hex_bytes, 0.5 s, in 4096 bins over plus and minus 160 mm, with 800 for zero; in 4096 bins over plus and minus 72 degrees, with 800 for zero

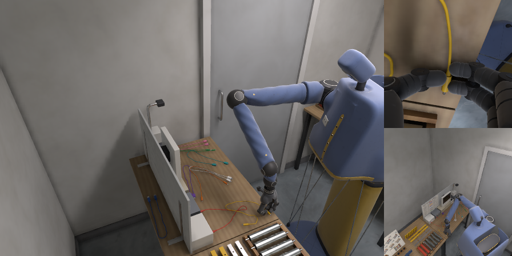R 420 1388 1119, 5 100 -2, 82 -3 57, 2, tips 0 -14 157, 15 11 159, -15 11 160. Base. Camera 1389, -2 56 83, 100 3 0

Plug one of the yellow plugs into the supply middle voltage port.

8367B458E7F57FC87EFFF800800800800800800800800800800800800
